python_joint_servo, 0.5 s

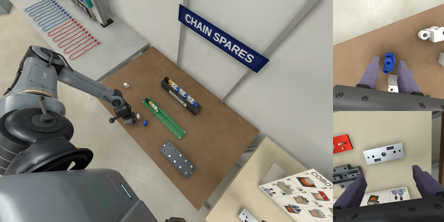R joints -59 123 0 107 -26 2 127, 340 -486 187, 0 0 -100, 0 100 0, 94. L joints 33 73 -96 106 -31 -28 79, 207 401 40, 0 0 -100, 48 88 0, 38. Torso joints 674. Base. Head 47 69. Camera 198 41 921, 25 26 -93, 73 -68 0
right.servo_j([-1.025, 2.155, 0.007, 1.864, -0.455, 0.028, 2.218])
right.gripper.move(0.094)
left.servo_j([0.575, 1.277, -1.678, 1.845, -0.542, -0.483, 1.381])
left.gripper.move(0.038)
torso.move(0.674)
base.move(0.000, 0.000, 0.000)
head.move(0.818, 1.199)

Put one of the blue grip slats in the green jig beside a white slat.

left.servo_j([0.573, 1.276, -1.679, 1.843, -0.541, -0.483, 1.380])
left.gripper.move(0.003)
